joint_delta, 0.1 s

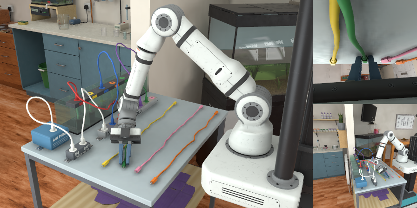R joints -10 42 116 58 58 21, 488 228 15, -37 68 -64, -88 -48 0, 14. Torso joints 492. Camera -60 984 671, 44 -79 -42, -87 -50 2

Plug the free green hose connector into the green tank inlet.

R499476511485486509486
